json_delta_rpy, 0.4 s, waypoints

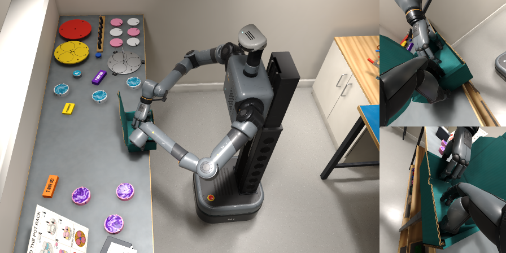R 556 -48 868, 1 0 -100, 54 84 1, 59, tips 16 8 123, 27 84 124, 6 82 124, -16 84 121. L 571 96 885, 1 3 -100, -5 100 3, 31, tips 17 -24 123, 26 -71 124, 6 -73 124, -15 -69 121. Base. Camera 523 1170 2408, -11 -61 -79, -99 11 5

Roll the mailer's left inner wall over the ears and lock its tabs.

{"right": {"position": {"x": -0.7, "y": -3.1, "z": -16.1}, "rotation": {"roll": -0.1, "pitch": 0.6, "yaw": 0.1}, "grip": 0.57, "thumb": {"thumb_x": 0.9, "thumb_y": 4.0, "thumb_z": 0.5}, "index": {"index_x": 0.0, "index_y": -1.8, "index_z": 0.2}, "middle": {"middle_x": 0.0, "middle_y": 1.2, "middle_z": 0.0}, "ring": {"ring_x": 0.0, "ring_y": 0.2, "ring_z": 0.0}}, "left": {"position": {"x": 2.7, "y": 6.7, "z": -8.4}, "rotation": {"roll": 0.5, "pitch": 0.6, "yaw": 0.0}, "grip": 0.09, "thumb": {"thumb_x": 0.3, "thumb_y": -10.8, "thumb_z": -1.3}, "index": {"index_x": -0.2, "index_y": 8.5, "index_z": -0.4}, "middle": {"middle_x": 0.0, "middle_y": 5.3, "middle_z": 0.0}, "ring": {"ring_x": -0.1, "ring_y": 0.8, "ring_z": -0.4}}}
